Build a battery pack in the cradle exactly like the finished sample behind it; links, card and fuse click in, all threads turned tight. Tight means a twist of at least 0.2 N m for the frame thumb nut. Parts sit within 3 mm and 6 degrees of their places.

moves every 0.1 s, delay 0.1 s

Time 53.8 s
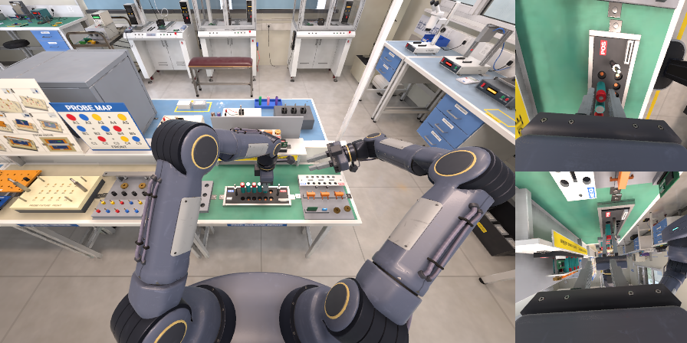C551 R545635370409542500500500400032e596570303 L504661362500600500500500400025e464559311 E500550

L497476499500500500505
L487468500
L474469501
L460480503
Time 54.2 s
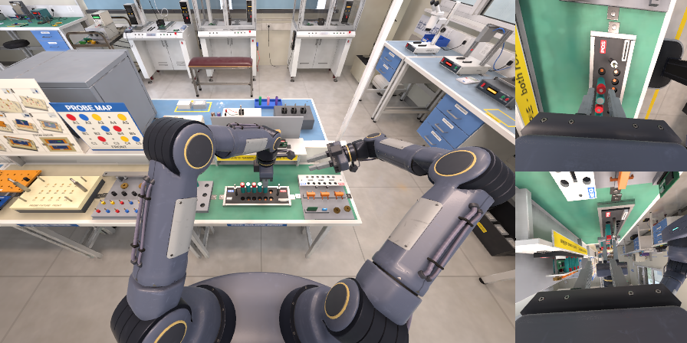C551 R545635370409542500500500400032e596570303 L501652363500600500500500400025e459554307 E500550

L452490504
L447498504
L447499504
L445500504
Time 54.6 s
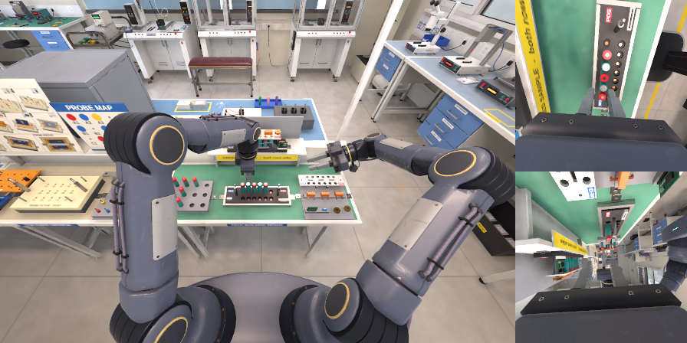C551 R545635370409542500500500400032e596570303 L485648364500600500500500400025e451551305 E500550

L446500504
L446502504
L447505504e474503500
L447508505e474505502
